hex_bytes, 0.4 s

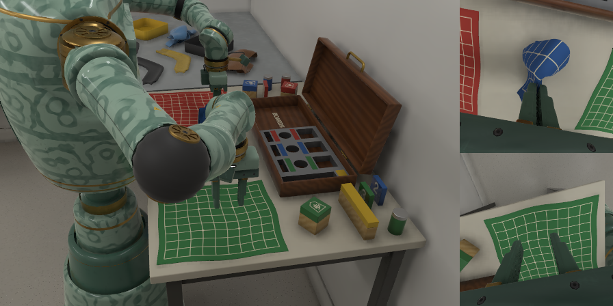R 6 584 683, 0 100 0, -99 0 -17, 41. L -29 585 1109, 1 100 0, 13 0 -99, 3. Base. Camera 1537, 1 56 83, 100 -1 0

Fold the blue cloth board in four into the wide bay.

800800800800800800A13800800800800800800FED800800800
